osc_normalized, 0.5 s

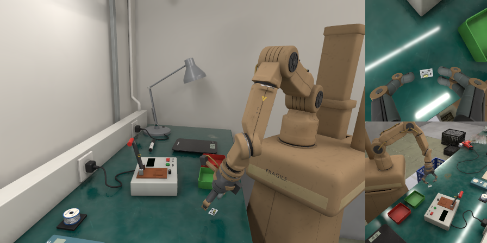R 368 -66 36, 3 -43 -90, -95 -28 11, 37, tips 0 -27 108, 10 25 109, -10 25 109. Camera 779 336 422, -58 -78 -25, -81 59 3

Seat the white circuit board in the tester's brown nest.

[0.004, -0.008, -0.016, 0.000, 0.000, 0.000, 0.29, 0.000, 0.000, 0.000, 0.000, 0.000, 0.000, 0.000, 0.000, 0.000]
